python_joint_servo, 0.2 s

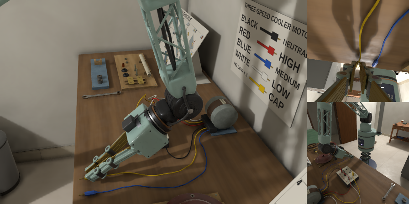R joints -16 57 105 14 66 5, 497 212 40, -76 1 -65, 0 -100 -1, 11. Torso joints 154. Camera 541 -390 651, 18 82 -54, 98 -21 1
arm.servo_j([-0.281, 1.001, 1.839, 0.241, 1.156, 0.084])
arm.gripper.move(0.011)
torso.move(0.154)

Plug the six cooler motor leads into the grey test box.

arm.servo_j([-0.286, 0.897, 1.929, 0.255, 1.030, 0.082])
arm.gripper.move(0.000)
